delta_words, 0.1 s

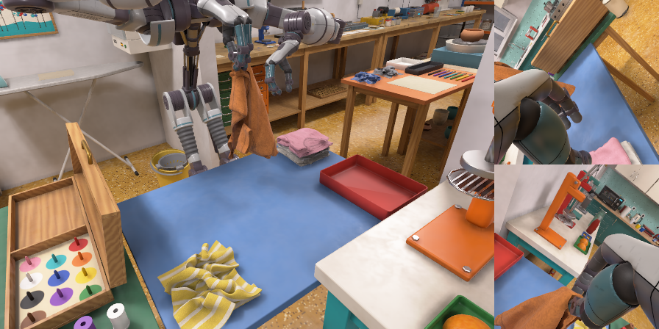R -29 179 813, 8 99 -13, 62 -15 -77, 0, tips 21 51 151, 25 72 155, 5 68 153. L 116 348 1124, 16 94 -31, 77 7 63, 46, tips 21 -25 153, 30 -91 155, 6 -91 155. Base. Camera 585, -2 51 86, 100 5 0

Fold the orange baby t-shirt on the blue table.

R right 2 near 3 tipaway 2 cw 7 tipleft 1t505529486i504476490m502491496 L left 18 up 12 near 17 tipnear 3 cw 1 tipright 3 open 1t500501500i500499500m500501500
